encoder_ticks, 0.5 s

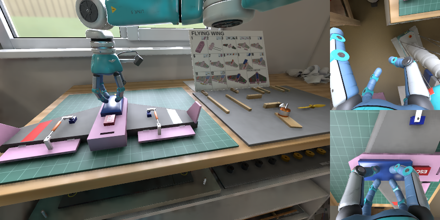R joints 79 32 -69 65 -98 86 115, 571 -153 71, 2 1 -100, -37 93 0, 33, tips 0 -23 123, 22 0 122, 0 23 123, -23 0 123. L joints 116 72 -108 119 -69 70 -16, 396 254 197, 0 0 -100, 24 -97 0, 26, tips 0 20 123, 96 0 108, 0 -19 123, -93 0 111. Torso joints 414. Base. Head -36 28. Camera 150 -53 234, 72 -52 -46, -58 -81 0
2941,2416,1262,2786,935,3027,3356,33,0,-23,123,22,0,122,0,23,123,-23,0,123,3363,2868,823,3404,1264,2846,1870,26,0,20,123,96,0,108,0,-19,123,-93,0,111,414,0,0,2048,1643,2362

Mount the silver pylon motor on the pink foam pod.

2925,2401,1252,2763,926,3008,3345,30,0,-22,122,21,0,122,0,20,122,-19,0,122,3362,2864,824,3396,1267,2848,1866,26,0,20,123,96,0,108,0,-20,123,-96,0,108,412,0,0,2048,1644,2362
